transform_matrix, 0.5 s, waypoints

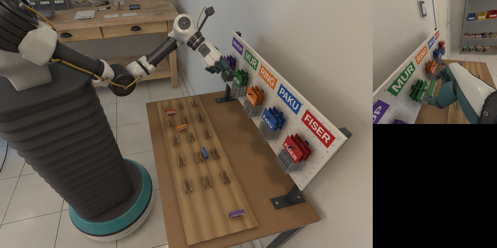R 604 -342 312, 66 -24 -71, -34 -94 0, 29, tips 15 16 124, 14 75 126, 6 45 63, -10 43 56, -22 41 51. Base. Camera 89 -840 716, 38 59 -71, 84 -55 -1
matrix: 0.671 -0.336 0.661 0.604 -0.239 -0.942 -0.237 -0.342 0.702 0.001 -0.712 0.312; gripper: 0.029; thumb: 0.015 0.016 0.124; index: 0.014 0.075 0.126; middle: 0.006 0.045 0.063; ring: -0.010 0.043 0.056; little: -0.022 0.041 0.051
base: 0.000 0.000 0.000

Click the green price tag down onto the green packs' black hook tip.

matrix: 0.664 -0.316 0.677 0.635 -0.209 -0.948 -0.238 -0.354 0.718 0.017 -0.696 0.308; gripper: 0.014; thumb: 0.015 0.038 0.119; index: 0.018 0.053 0.120; little: -0.021 0.041 0.051
